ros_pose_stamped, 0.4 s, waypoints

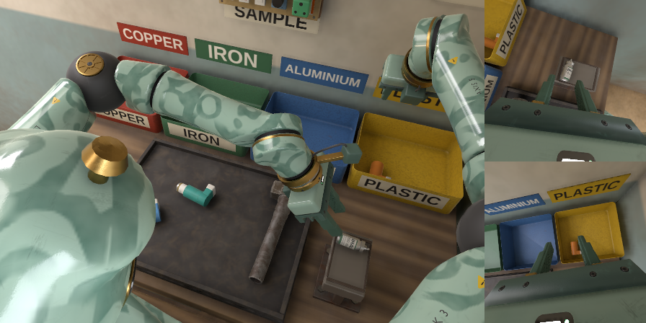R 733 -222 246, 51 8 -86, 17 -99 1, 49. L 466 -190 150, 12 -57 -81, -98 -18 -1, 40. Base. Camera 86 -189 711, 58 29 -76, 45 -89 0
right_pose: {position: {x: 0.7335, y: -0.2216, z: 0.2465}, orientation: {x: -0.960, y: -0.083, z: -0.267, w: 0.019}}
right_gripper: {position: 0.0486}
left_pose: {position: {x: 0.4659, y: -0.1896, z: 0.1500}, orientation: {x: 0.732, y: -0.609, z: 0.238, w: 0.191}}
left_gripper: {position: 0.0396}
base: {forward: 0.0000, left: 0.0000, turn_left: 0.000}

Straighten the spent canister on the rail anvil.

right_pose: {position: {x: 0.7336, y: -0.2216, z: 0.2464}, orientation: {x: -0.960, y: -0.083, z: -0.267, w: 0.019}}
left_pose: {position: {x: 0.4640, y: -0.1950, z: 0.1529}, orientation: {x: 0.692, y: -0.655, z: 0.222, w: 0.207}}
base: {forward: 0.0001, left: 0.0000, turn_left: 0.000}
